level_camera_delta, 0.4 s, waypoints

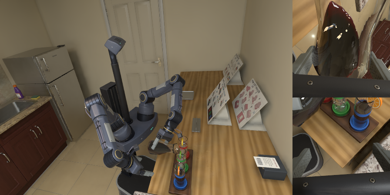R -109 759 624, 55 76 35, 54 0 -84, 110. L -33 798 782, -59 70 -40, -53 -71 -47, 87. Base. Camera 991, -6 48 88, 99 13 0

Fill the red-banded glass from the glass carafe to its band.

R500500500 L516503543500500500490 B500500500
